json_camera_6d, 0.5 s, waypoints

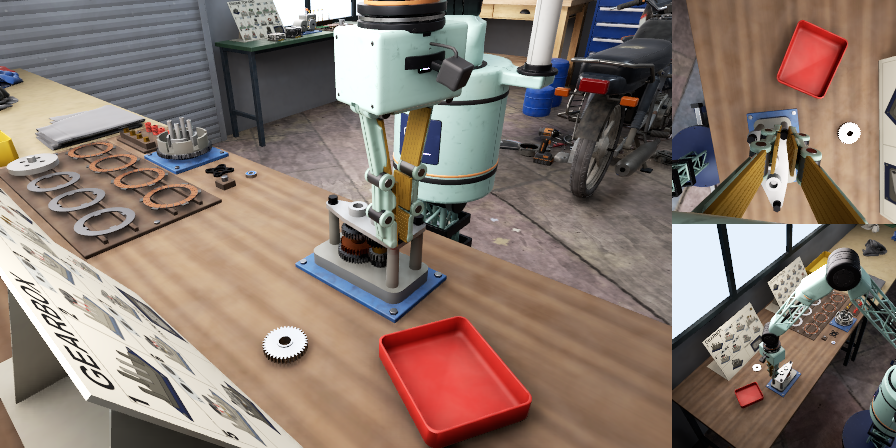R 76 1 587, 4 86 50, -84 30 -45, 12. Base. Camera 1245, -3 -86 -50
{"arm": {"position": [0.076, 0.001, 0.587], "rotation": [0.537, 0.407, -0.739, -0.843, 0.299, -0.448], "gripper": 0.012}, "base": [0.000, 0.000, 0.000]}

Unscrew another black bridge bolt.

{"arm": {"position": [0.075, 0.001, 0.588], "rotation": [0.983, 0.059, -0.173, -0.179, 0.501, -0.847], "gripper": 0.000}, "base": [0.000, 0.000, 0.000]}
